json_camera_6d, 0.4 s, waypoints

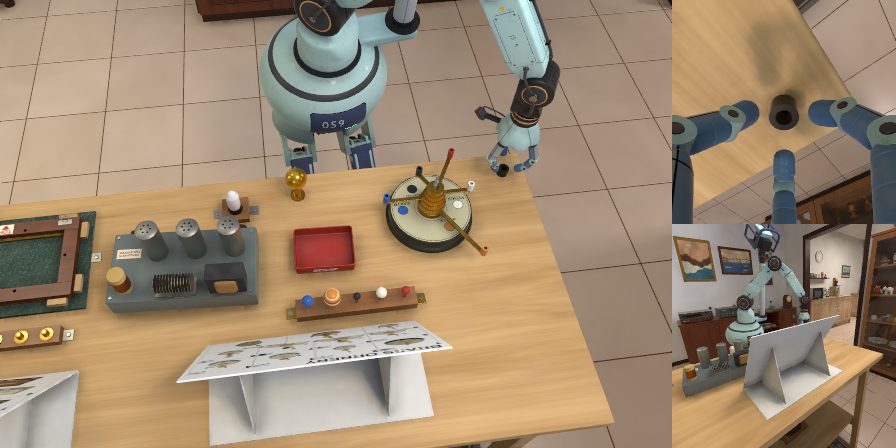R 397 -146 1360, 0 52 85, 87 -43 26, 42, tips 0 -29 147, 25 14 146, -25 15 147. Base. Camera 1128, 0 -52 -85
{"arm": {"position": [0.397, -0.146, 1.360], "rotation": [-0.501, -0.739, 0.451, 0.866, -0.425, 0.264], "gripper": 0.042, "thumb": [0.000, -0.029, 0.147], "index": [0.025, 0.014, 0.146], "middle": [-0.025, 0.015, 0.147]}, "base": [0.000, 0.000, 0.000]}

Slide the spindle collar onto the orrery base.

{"arm": {"position": [0.397, -0.135, 1.378], "rotation": [-0.501, -0.739, 0.451, 0.866, -0.426, 0.264], "gripper": 0.033, "thumb": [0.000, -0.023, 0.146], "index": [0.020, 0.012, 0.145], "middle": [-0.019, 0.011, 0.146]}, "base": [0.000, 0.000, 0.000]}
